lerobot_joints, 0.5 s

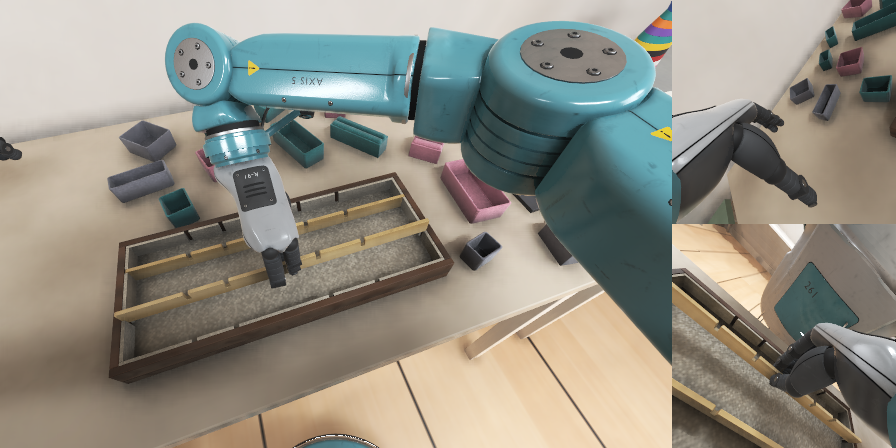R joints 108 -13 -96 63 -48 107 62, 388 62 54, -8 -3 -100, -95 -30 8, 0, tips 16 37 124, 22 52 126, 4 53 125. L joints 15 71 29 125 72 -91 24, 456 427 126, 0 0 -100, -100 0 0, 96, tips 15 12 123, 21 -106 124, 4 -106 125. Torso joints 172. Base. Head 0 54. Camera 203 0 394, 59 0 -81, 0 -100 0
{"right_j1.pos": 107.9, "right_j2.pos": -12.5, "right_j3.pos": -96.1, "right_j4.pos": 63.3, "right_j5.pos": -48.4, "right_j6.pos": 107.2, "right_j7.pos": 62.1, "right_grip.pos": 0, "right_thumb_x.pos": 15.9, "right_thumb_y.pos": 37.5, "right_thumb_z.pos": 124.0, "right_index_x.pos": 22.2, "right_index_y.pos": 51.6, "right_index_z.pos": 125.6, "right_middle_x.pos": 4.1, "right_middle_y.pos": 52.7, "right_middle_z.pos": 124.9, "left_j1.pos": 15.2, "left_j2.pos": 70.9, "left_j3.pos": 29.1, "left_j4.pos": 124.6, "left_j5.pos": 72.4, "left_j6.pos": -91.2, "left_j7.pos": 23.8, "left_grip.pos": 100, "left_thumb_x.pos": 15.2, "left_thumb_y.pos": 12.0, "left_thumb_z.pos": 123.1, "left_index_x.pos": 21.2, "left_index_y.pos": -105.7, "left_index_z.pos": 124.2, "left_middle_x.pos": 4.1, "left_middle_y.pos": -106.2, "left_middle_z.pos": 125.3, "t1.pos": 172.3, "forward.pos": 0.0, "left.pos": 0.0, "turn_left.pos": 0.0, "pan.pos": 0.0, "tilt.pos": 53.9}

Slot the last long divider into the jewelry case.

{"right_j1.pos": 107.7, "right_j2.pos": -12.4, "right_j3.pos": -96.3, "right_j4.pos": 63.2, "right_j5.pos": -48.7, "right_j6.pos": 107.3, "right_j7.pos": 61.3, "right_grip.pos": 0, "right_thumb_x.pos": 18.5, "right_thumb_y.pos": 55.7, "right_thumb_z.pos": 116.9, "right_index_x.pos": 20.3, "right_index_y.pos": 39.3, "right_index_z.pos": 119.3, "right_middle_x.pos": 4.5, "right_middle_y.pos": 46.2, "right_middle_z.pos": 121.7, "left_j1.pos": 15.2, "left_j2.pos": 70.9, "left_j3.pos": 29.0, "left_j4.pos": 124.6, "left_j5.pos": 72.4, "left_j6.pos": -91.2, "left_j7.pos": 23.9, "left_grip.pos": 100, "left_thumb_x.pos": 15.1, "left_thumb_y.pos": 12.0, "left_thumb_z.pos": 123.1, "left_index_x.pos": 21.2, "left_index_y.pos": -105.7, "left_index_z.pos": 124.2, "left_middle_x.pos": 4.1, "left_middle_y.pos": -106.2, "left_middle_z.pos": 125.3, "t1.pos": 172.3, "forward.pos": 0.0, "left.pos": -0.1, "turn_left.pos": 0.0, "pan.pos": 0.0, "tilt.pos": 53.9}
